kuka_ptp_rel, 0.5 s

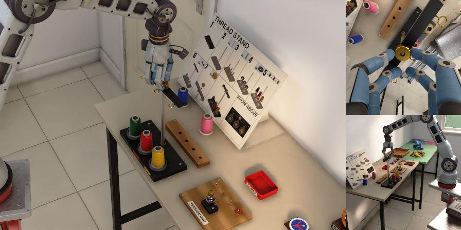R joints 72 25 92 0 62 141, 457 -541 279, 0 0 -100, -84 55 0, 27, tips 18 -22 147, 18 21 147, -18 12 144, -18 -11 144. Torso joints 421. Camera -892 -281 1363, 73 -17 -66, -20 -98 3

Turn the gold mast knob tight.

PTP_REL {A1 1.65, A2 -0.54, A3 0.85, A4 -0.31, A5 -0.14, A6 -61.14}
GRIP(37.6)
SET_thumb({thumb_x 0.0, thumb_y -3.2, thumb_z -0.2})
SET_index({index_x 0.0, index_y 4.4, index_z -0.2})
SET_middle({middle_x 0.0, middle_y 12.6, middle_z 2.3})
SET_ring({ring_x 0.0, ring_y -13.5, ring_z 2.1})
